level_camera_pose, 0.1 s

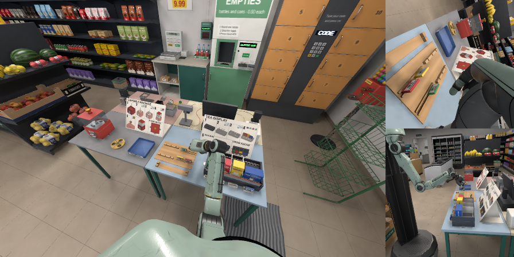R 38 721 553, 13 86 49, -95 -4 32, 46, tips 19 12 149, 19 101 150, 8 52 90, -13 48 79. Base. Head 51 43. Camera 896, 0 68 73, 100 0 0
R510680388513586549405496532046t500500500i500500500m500500500r500500500 B500500500 E500500

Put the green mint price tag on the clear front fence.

R500687398514584552405497532046
